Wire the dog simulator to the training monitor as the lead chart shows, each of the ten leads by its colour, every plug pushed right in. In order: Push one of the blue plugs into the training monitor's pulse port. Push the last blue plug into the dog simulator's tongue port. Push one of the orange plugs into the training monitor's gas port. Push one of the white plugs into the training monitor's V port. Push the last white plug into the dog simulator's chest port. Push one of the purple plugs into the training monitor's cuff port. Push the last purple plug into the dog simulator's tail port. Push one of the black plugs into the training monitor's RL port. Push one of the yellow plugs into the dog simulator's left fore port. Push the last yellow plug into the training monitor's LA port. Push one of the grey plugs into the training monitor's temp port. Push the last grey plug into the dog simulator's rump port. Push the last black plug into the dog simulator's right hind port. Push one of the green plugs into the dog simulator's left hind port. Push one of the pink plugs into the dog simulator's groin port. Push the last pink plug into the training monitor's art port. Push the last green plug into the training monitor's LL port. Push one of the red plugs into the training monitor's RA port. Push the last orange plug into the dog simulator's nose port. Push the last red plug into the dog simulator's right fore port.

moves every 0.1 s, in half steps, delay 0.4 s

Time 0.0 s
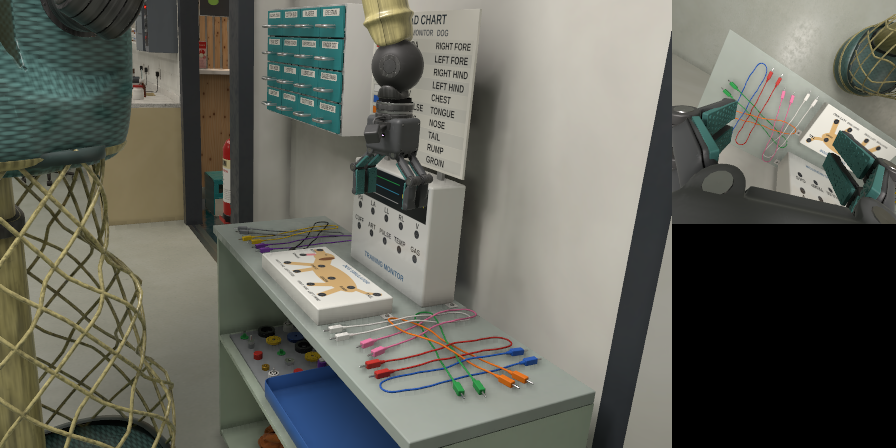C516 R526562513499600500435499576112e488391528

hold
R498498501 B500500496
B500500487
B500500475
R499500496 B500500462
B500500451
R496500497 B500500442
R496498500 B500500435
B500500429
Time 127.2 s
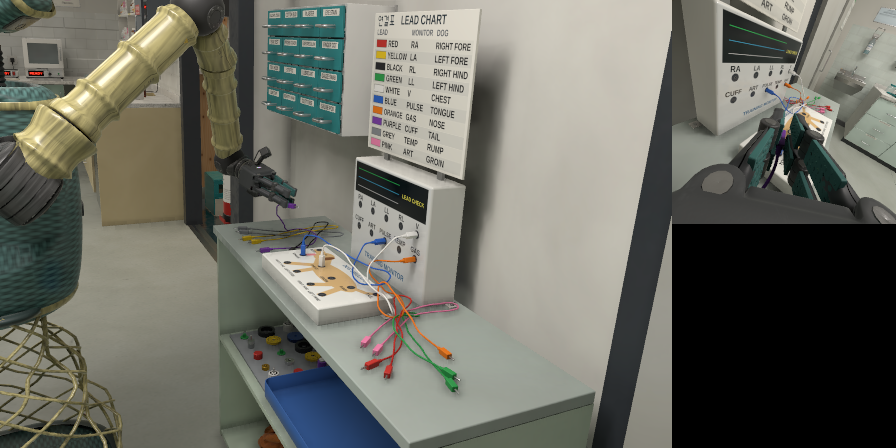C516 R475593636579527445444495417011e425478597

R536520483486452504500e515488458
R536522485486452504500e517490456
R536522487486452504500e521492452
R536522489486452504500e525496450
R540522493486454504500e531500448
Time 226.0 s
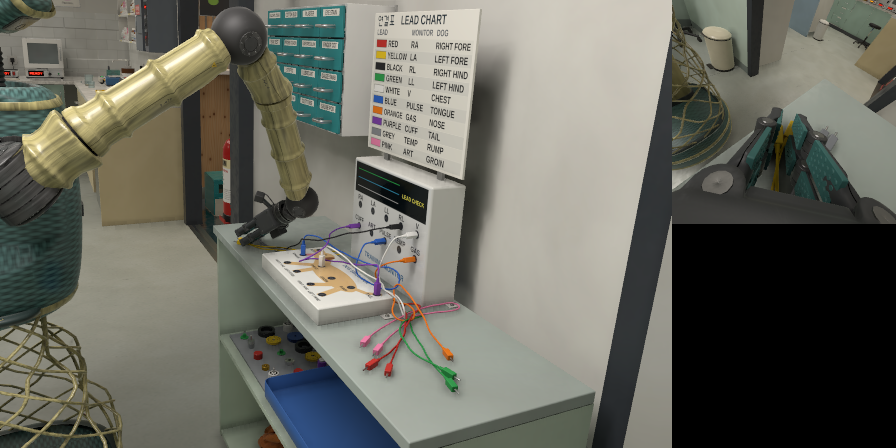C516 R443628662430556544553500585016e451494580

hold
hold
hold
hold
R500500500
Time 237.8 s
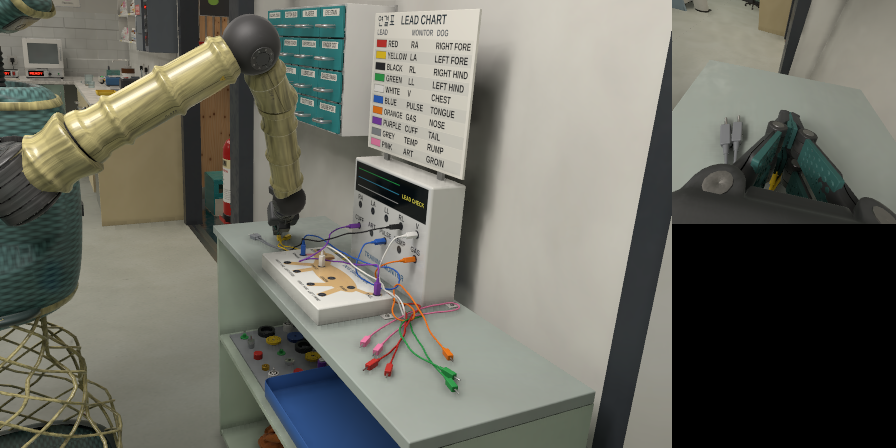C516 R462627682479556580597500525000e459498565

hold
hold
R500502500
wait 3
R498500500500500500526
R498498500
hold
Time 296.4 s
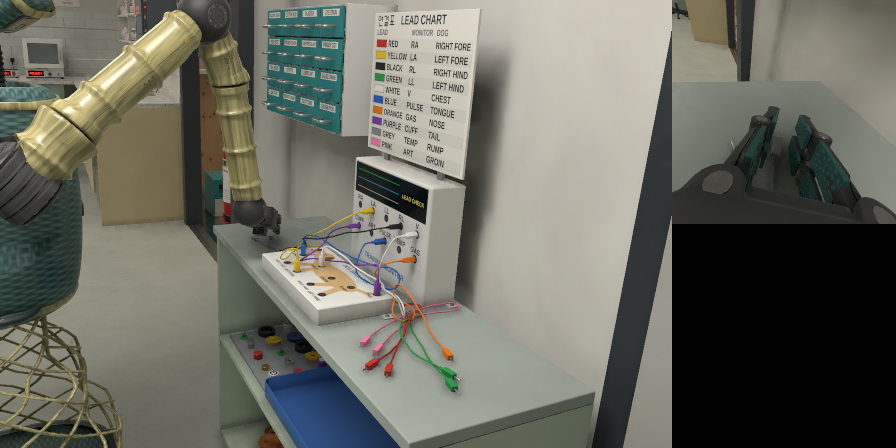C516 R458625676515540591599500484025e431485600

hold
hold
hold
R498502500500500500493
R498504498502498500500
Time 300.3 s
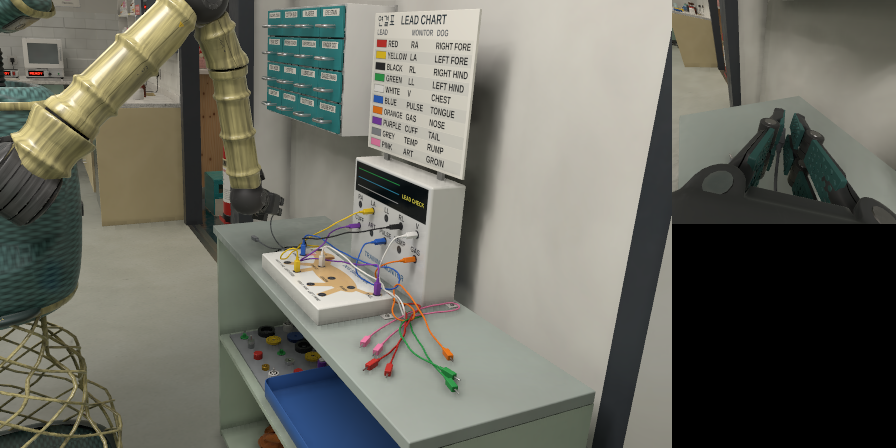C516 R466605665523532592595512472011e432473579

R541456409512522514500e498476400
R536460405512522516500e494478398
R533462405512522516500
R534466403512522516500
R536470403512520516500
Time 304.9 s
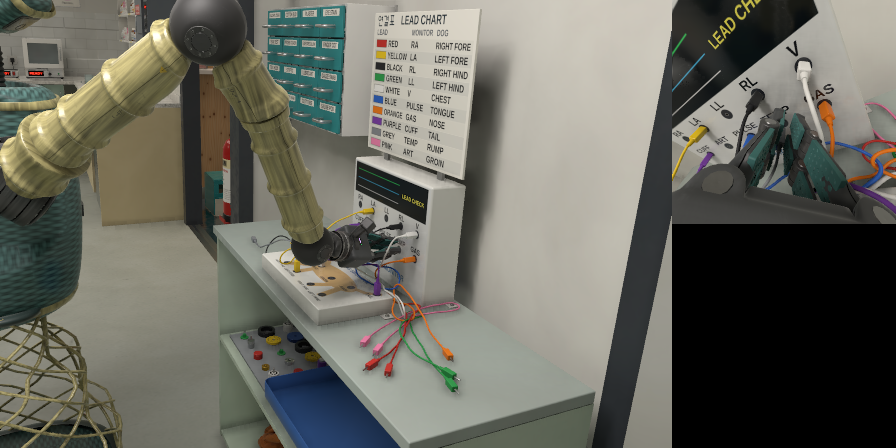C516 R534608582572523566528577442011e452491496

hold
R504498504
hold
hold
hold
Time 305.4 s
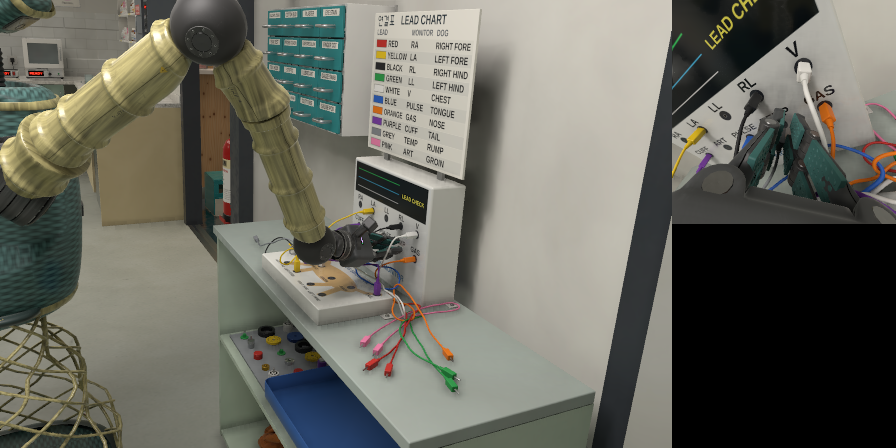C516 R535608582572524566528577442011e452491497

R504498504
R508498506
R512498508
R512498508
R514498510
R516498510
R518498512
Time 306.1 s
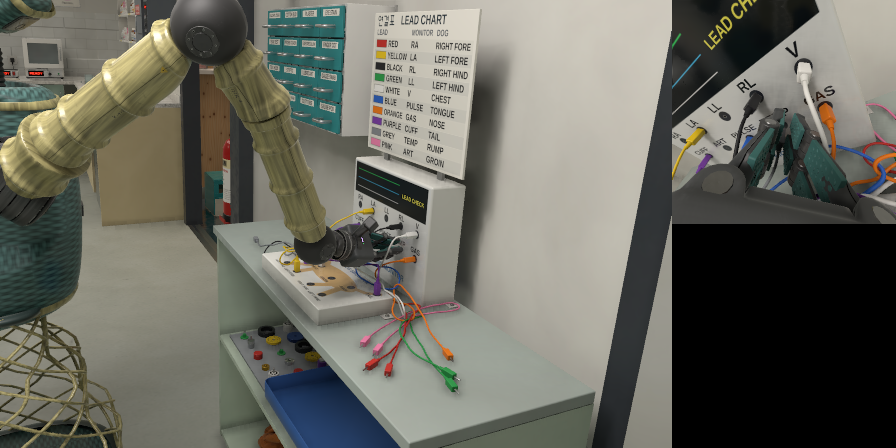C516 R536608583572524566528576442011e453492497

R514500508
hold
hold
R506500504500502498500
R502500502500502500516
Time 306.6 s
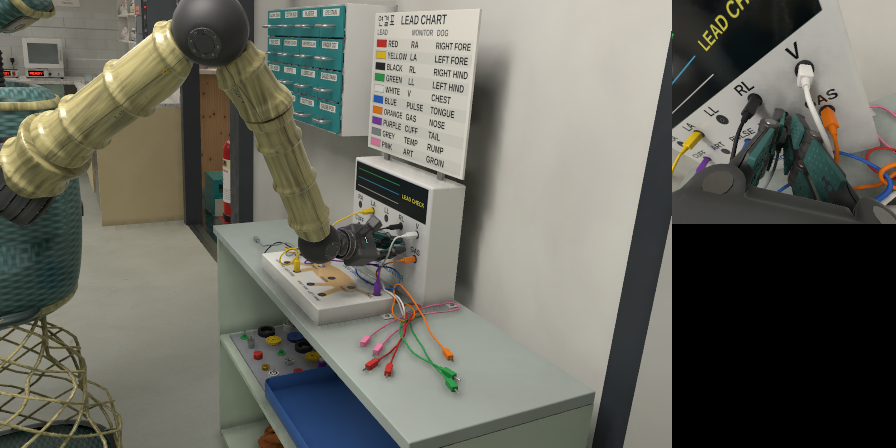C516 R537607584571524566528577442011e453492498

R500500502500500500500
hold
hold
R498498500
R492498498
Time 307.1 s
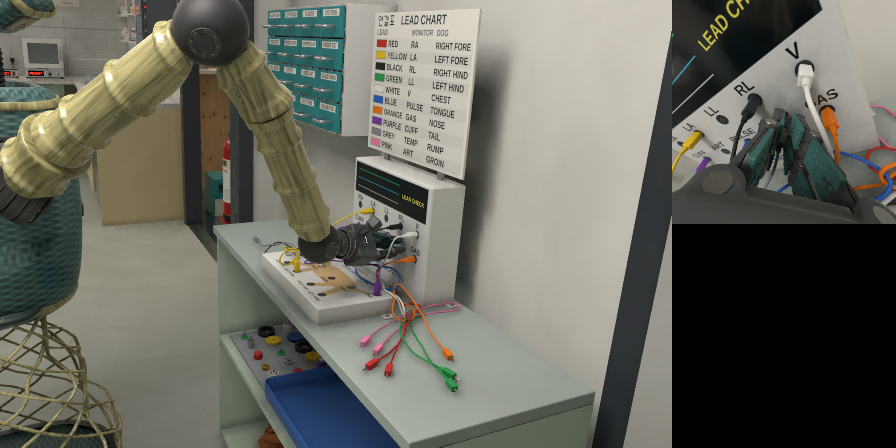C516 R537607584571524566527577442013e453492498

R486498494
hold
hold
hold
hold
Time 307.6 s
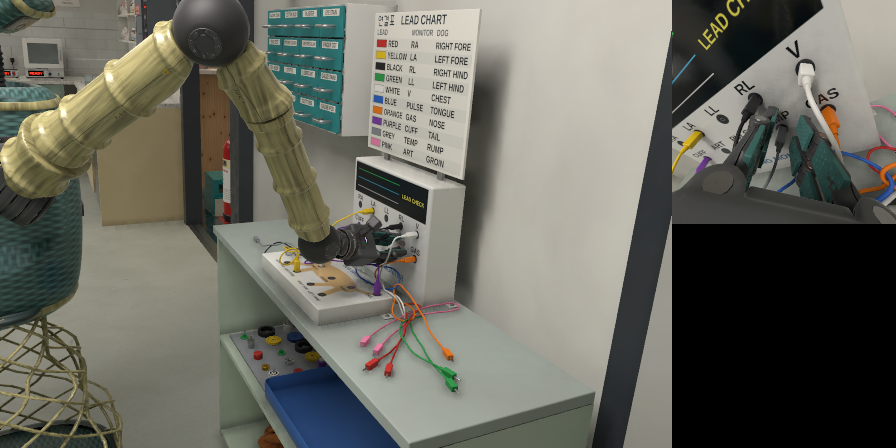C516 R537607583571524566528577442027e452492497

R480490492
R460480483
R438468477498498498500
R424458477496494494500e448454473
R414448491492486488500
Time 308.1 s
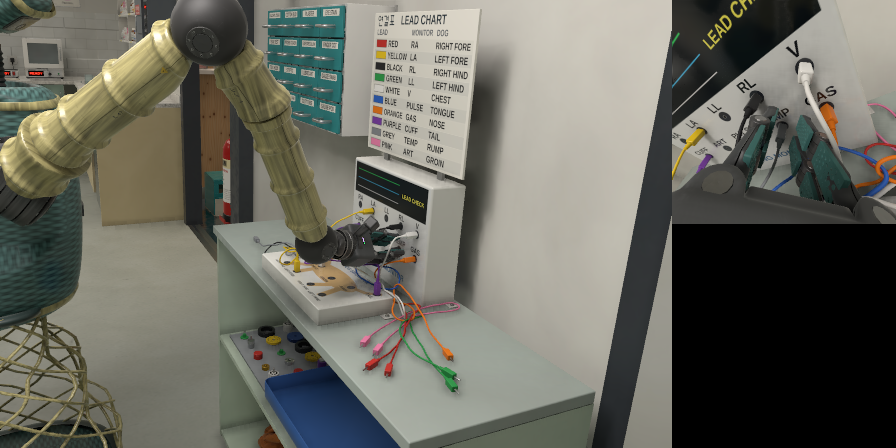C516 R535607583571524566528577442027e451491496

R412444509490480484500
R415450537488476480500
R421460561488476480500
R429474581486476480500
R433482591486474478500
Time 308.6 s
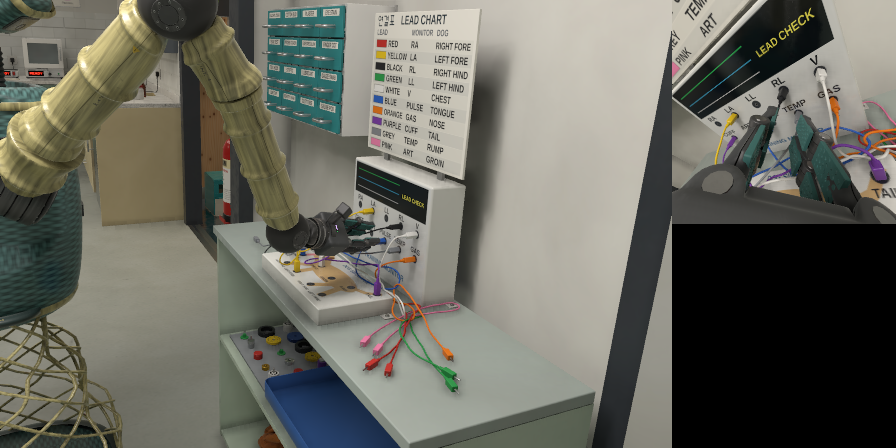C516 R516596578568523570537572441027e437478489

R436490595488474478500e511480580
R442498595488476480500
R444500599486476480500
R443502597486476480500
R443506595488476480500
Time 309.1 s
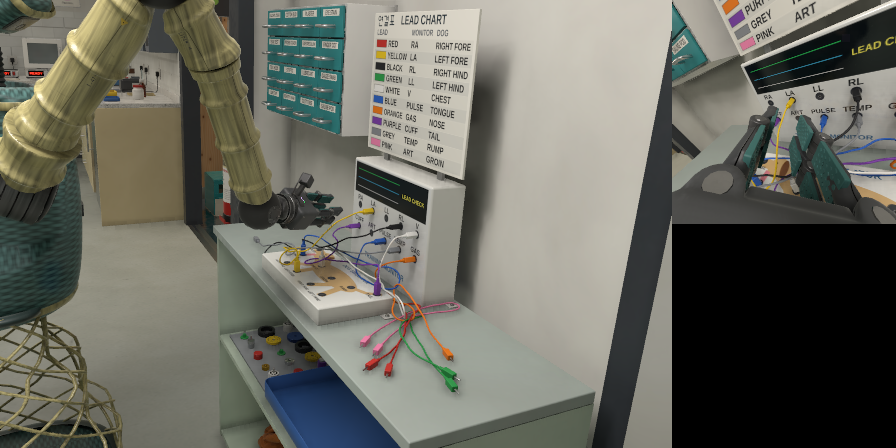C516 R495588597555520581563555445027e435470505

R443512595486476480500e500492602
R441518593486476480500e494492608
R439522591486476480500e490498608
R437530585486476480500e490504608
R437538581486476480511e490508610
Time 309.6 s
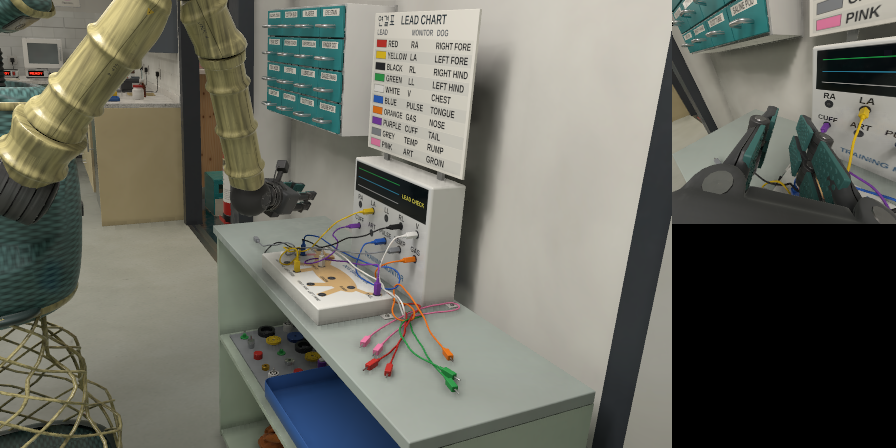C516 R481588621541520589581537454027e436467525

R437548575486478482500e490516608
R435556567486478482523e488524608
R435564561488482484500
R439570557492488490504
R455570551496494496500
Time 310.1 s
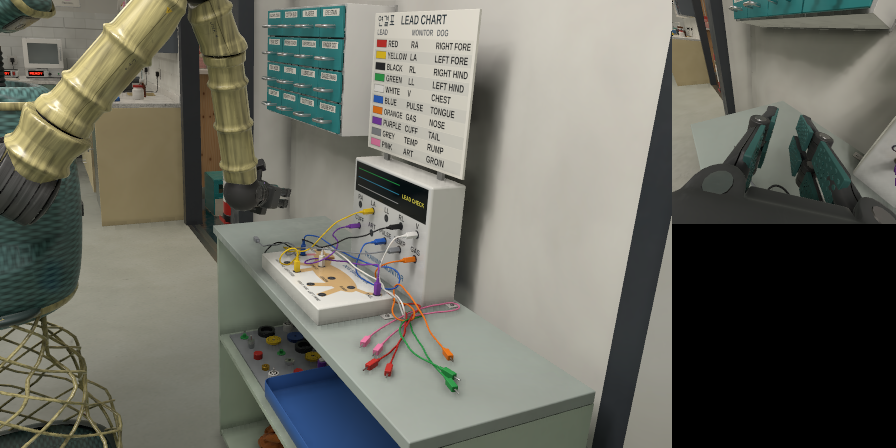C516 R463597648524527593595512472035e433468563

R473564544
R496550526
R508534512
R510522504e510520516
R504514500
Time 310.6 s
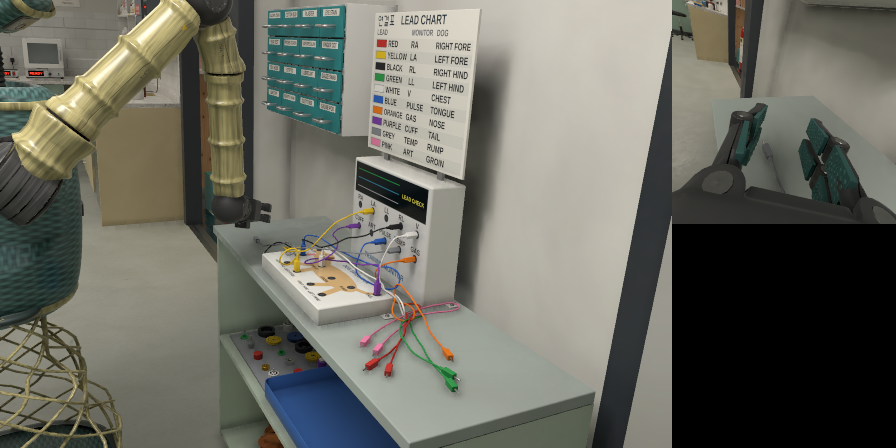C516 R448614663516533593599500484054e433477584

R500506502
hold
hold
hold
hold
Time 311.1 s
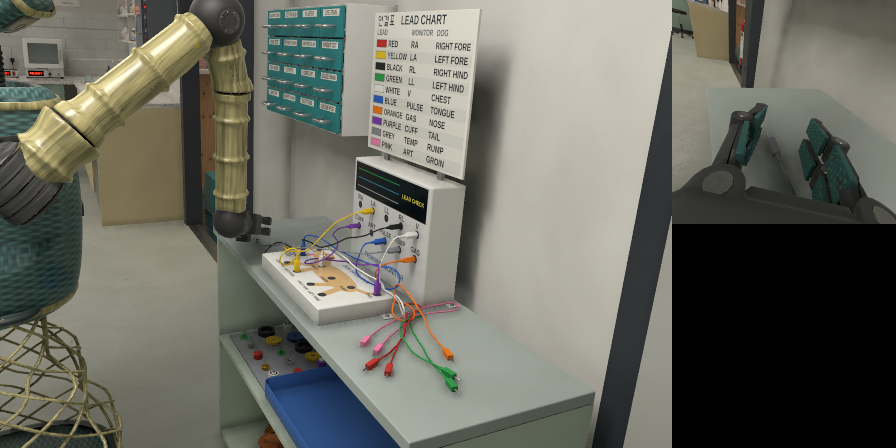C516 R449623667515533593599500484054e437486592

R500502500500500500477
R500504504500498498500
R500506508500496498500
R500506510500494500500
R500508506
R500510502
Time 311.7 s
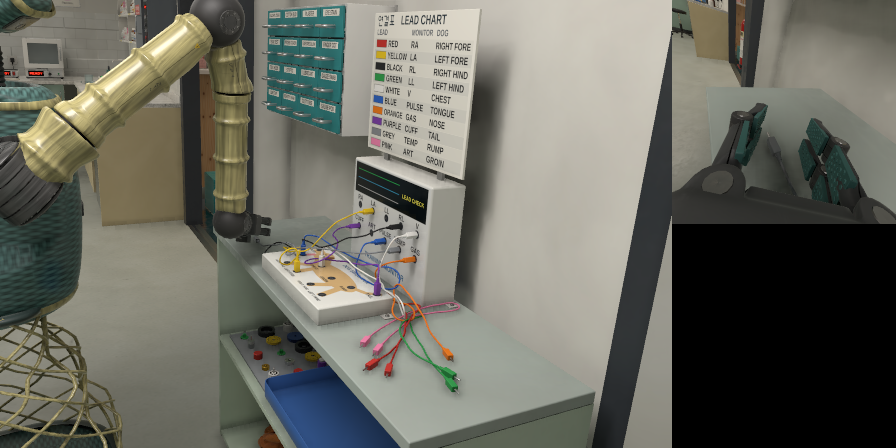C516 R449624667515533593599500484052e437486592

R498510500
R500510500
R500512500
R500512500
R500510500
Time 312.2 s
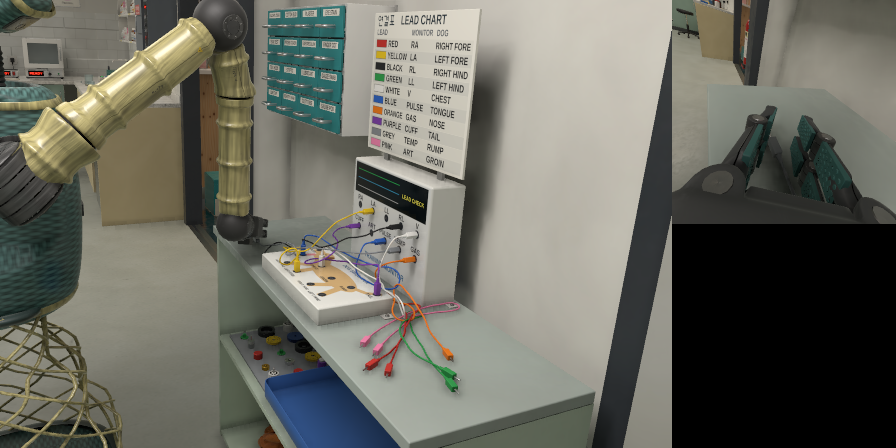C516 R449626669513532594599500487031e439489593

R500510500
R500510500
R500500500
hold
hold
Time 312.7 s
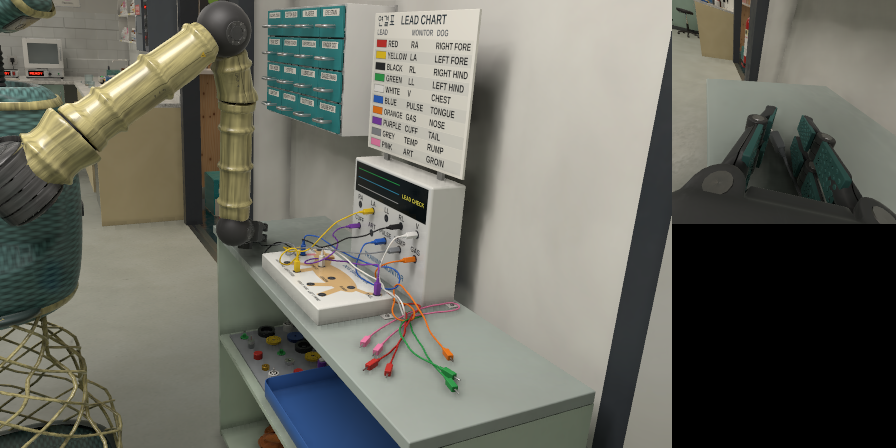C516 R449629669513532594599500487031e441492595

hold
hold
hold
R500500500500500500469
hold
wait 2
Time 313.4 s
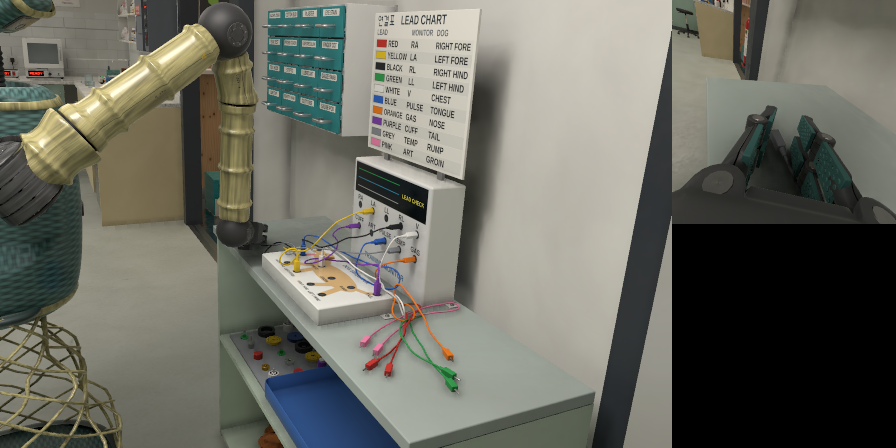C516 R449629669513532594599500487031e441492594

hold
hold
R500480498
R502454494
R506428486
R510410480e459422443
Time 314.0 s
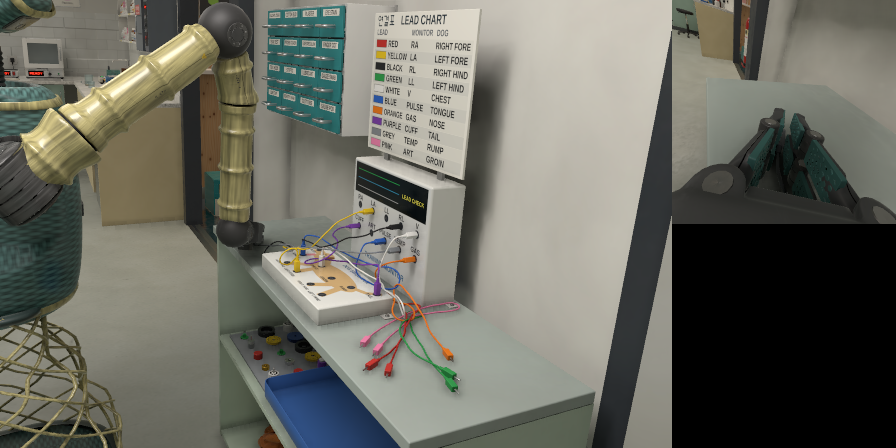C516 R449629669513532594599500487011e441492594

R520404476498496498500e453418433
R530404470496492492500e455422423
R541414465492480482500e459434423
R545424463490470474500e463446431
R551438461488466470500e471460444
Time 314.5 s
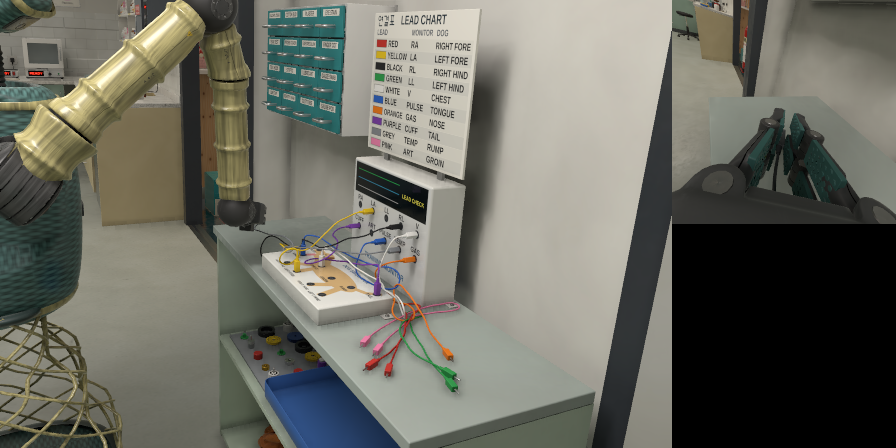C516 R452609664512533594599499488011e432474581

R553450459487464466500e475470460
R553458453485462466500e474476472
R549462449485462466500e474478484
R545464443487462466500e474482494
R543466439487464466500e476484500
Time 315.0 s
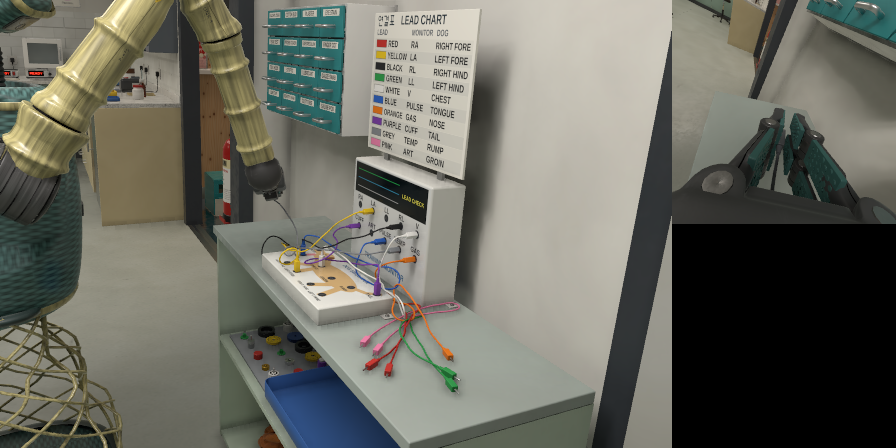C516 R463591655498539592597477511011e424462566

R541470437484464468500e478486500
R539472435484462468500e482490502
R537474435487462466500e482492502
R535476433487462466500e484492500
R533478429484462468500e486492498
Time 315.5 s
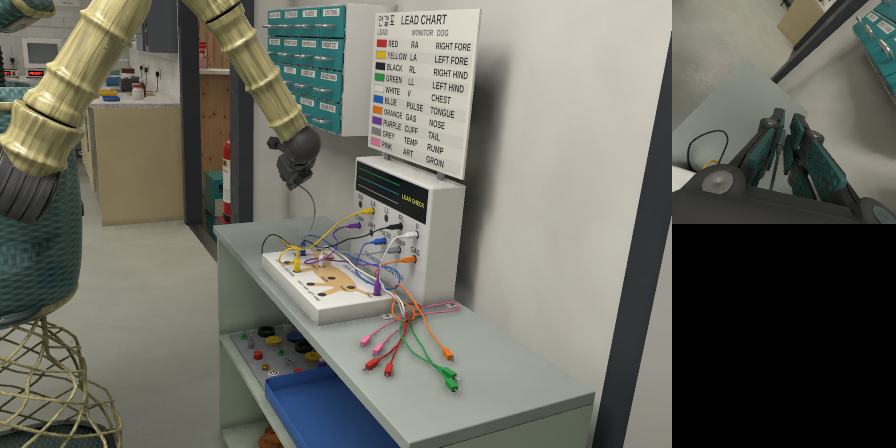C516 R476581639483554582575453547011e417456561

R533480427484462468500e488492496
R533486427487462466500e490492494
R533492425487462466500e492494492
R533498425487462466500e494496490
R533504423485462466500
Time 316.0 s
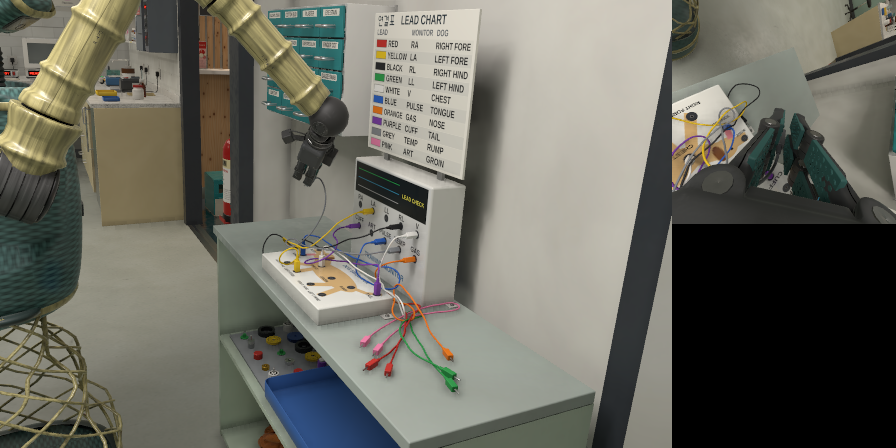C516 R487573617476573564531443576011e411453559

R533512425485464466500
R531520424487464466500
R531530424487462466500e506500478
R531538426487462464500e508500478
R527546432487464464500e512502472
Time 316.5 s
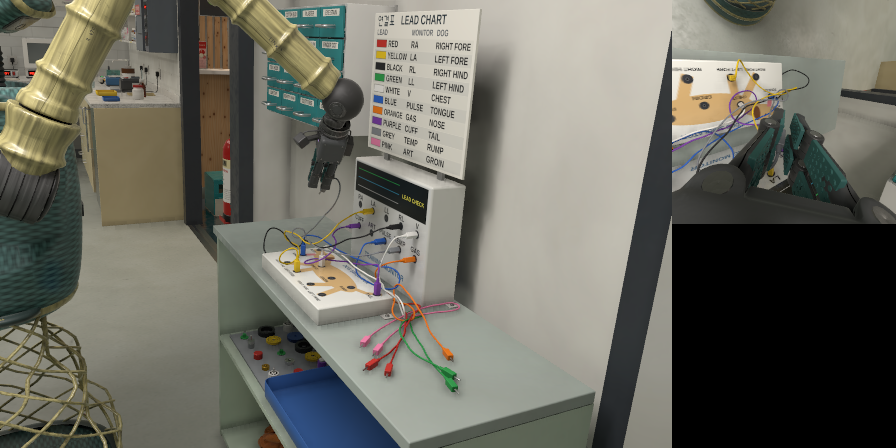C516 R496573595483587547484451585011e410451554

R525552434487464464500e515504466
R527556436487464464500
R527562440489464466500
R525572450488466468500
R521580462488470470500
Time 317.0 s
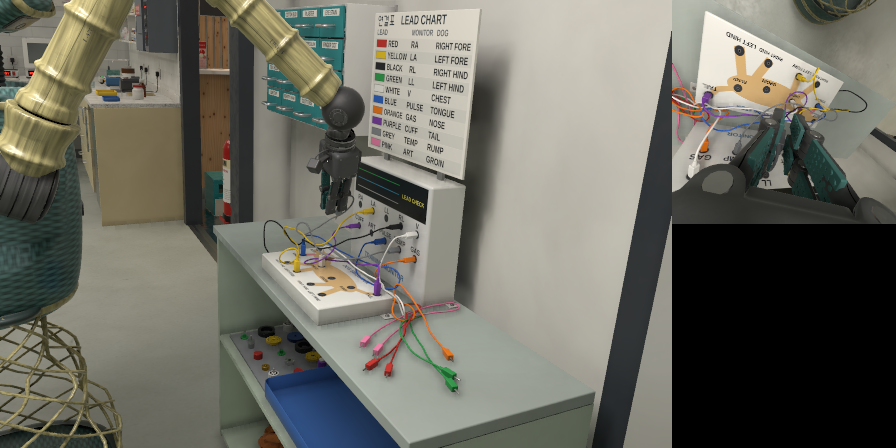C516 R505584575500594533442473576011e414452545

R514576484492480478500
R506566500496490490500
R502550506
R500536506
R498524502
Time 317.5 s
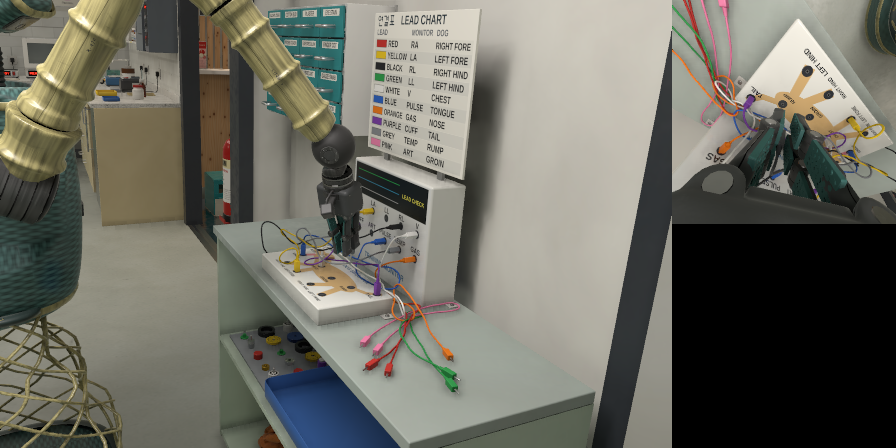C516 R511601563516595527419497558011e421456533

R498514500
R498506500
hold
hold
hold
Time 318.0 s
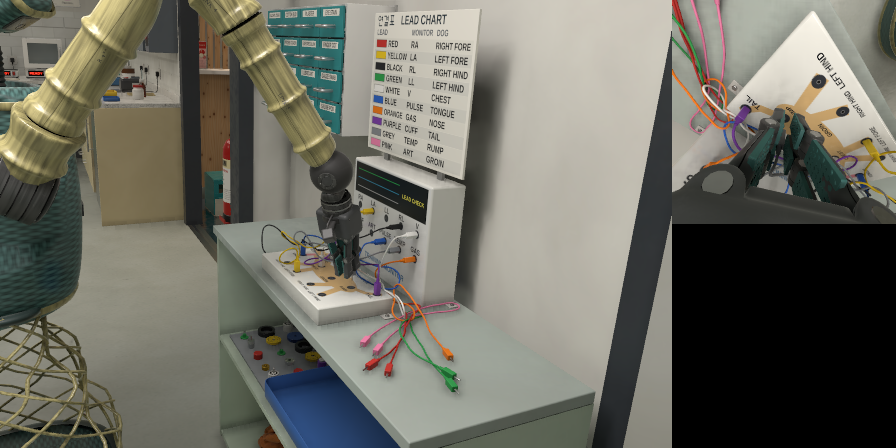C516 R511612564518595526417500556011e430462530

hold
hold
hold
R500502502
R498506502502500498500
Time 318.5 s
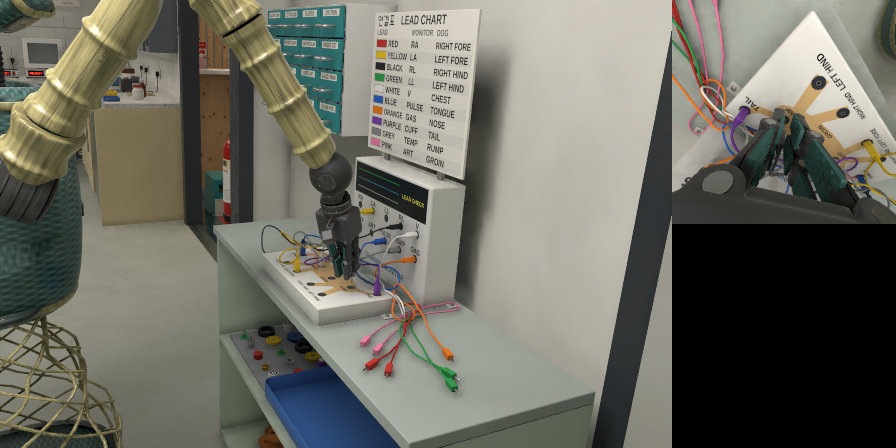C516 R511613564518595526417500556011e430462529

R498508502
R498506500
R498508502
R498510502
R500510500
R500508500
R500508500
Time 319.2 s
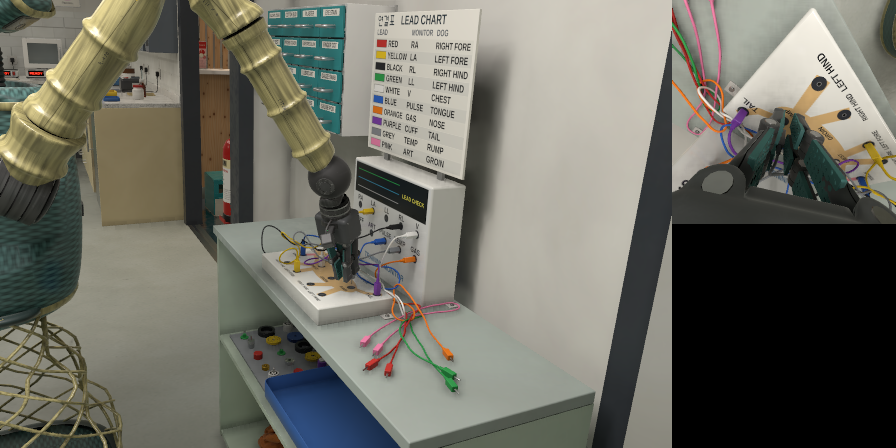C516 R511614564519594527417500556011e432463528

R498510500
R500512502
R500514502
R500512502
R500514502
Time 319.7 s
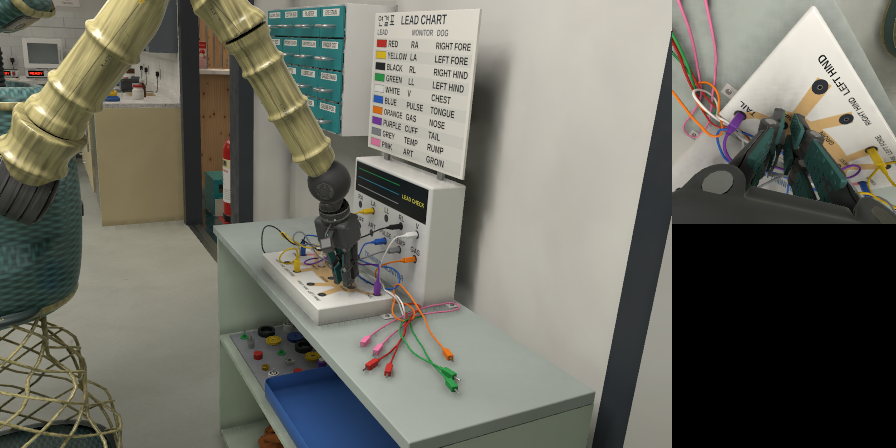C516 R511617564519594527417500556011e434465527

R500518502
R500522502
R500520502
R500500500500500500500
R500500502
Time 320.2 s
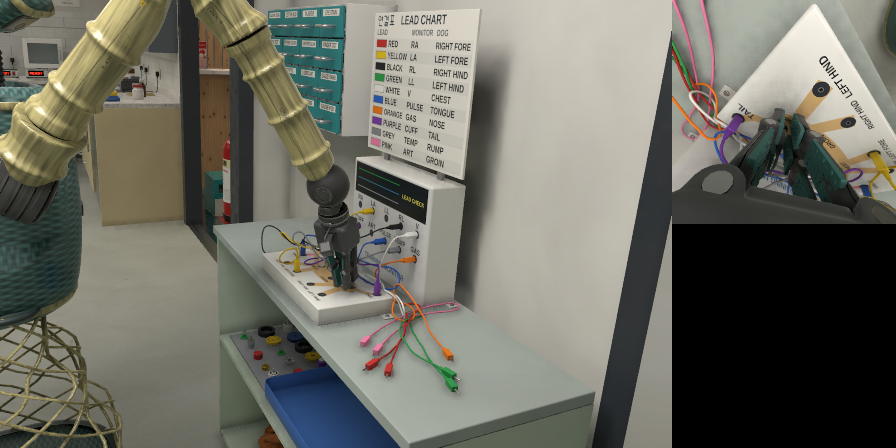C516 R511619564520594528417501556011e435466526

R500500502498500502500
hold
hold
hold
hold
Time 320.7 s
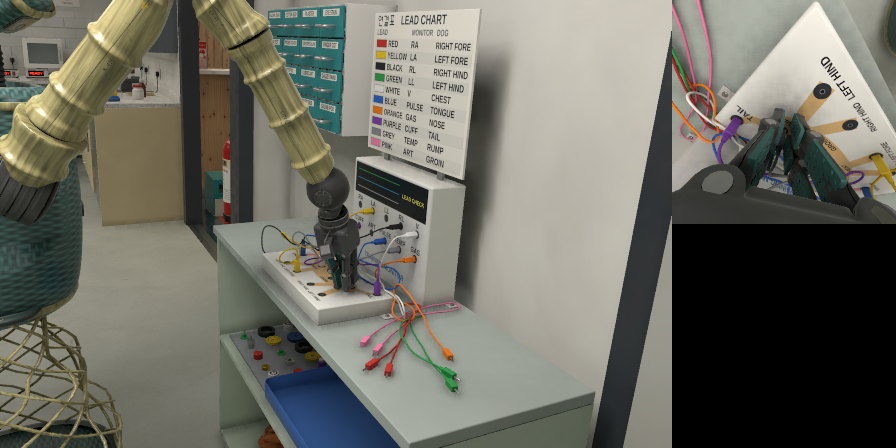C516 R511620564520594528417500556011e435466526

R498502502500500500516
hold
hold
hold
hold
